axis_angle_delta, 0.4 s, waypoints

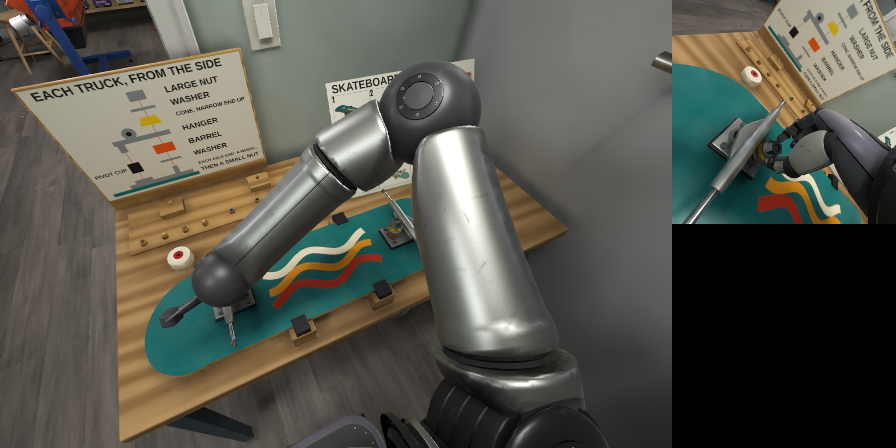R 438 27 123, 0 0 -100, 100 -4 0, 13, tips 13 21 104, 13 57 105, 6 36 63, -8 34 55. Base. Head -25 52. Camera 119 -33 635, 56 -26 -79, -42 -91 0

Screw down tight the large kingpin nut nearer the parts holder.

position: 0.1 0.0 -0.1; rotation: 0.02 0.04 -1.00 2.0; gripper: 0.2; thumb: -0.1 0.6 0.0; index: 0.0 -0.8 0.0; middle: 0.0 0.0 0.0; ring: 0.0 0.0 0.0
base: 0.0 0.0 0.0
